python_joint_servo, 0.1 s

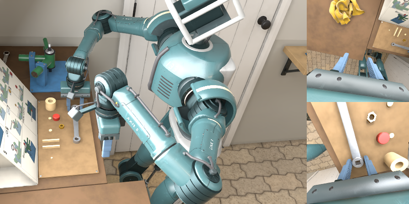R joints 67 46 -85 113 -109 86 -20, 394 -173 14, 0 0 -100, 100 -4 0, 37. L joints 111 66 -81 118 111 -110 57, 355 280 294, 0 0 -100, 1 -100 0, 56. Torso joints 423. Base. Camera 496 950 1040, -27 -72 -64, -96 22 16
right.servo_j([1.176, 0.812, -1.490, 1.979, -1.901, 1.493, -0.357])
right.gripper.move(0.037)
left.servo_j([1.930, 1.149, -1.420, 2.058, 1.941, -1.911, 0.994])
left.gripper.move(0.056)
torso.move(0.423)
base.move(0.000, 0.000, 0.000)

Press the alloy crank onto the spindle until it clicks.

right.gripper.move(0.001)
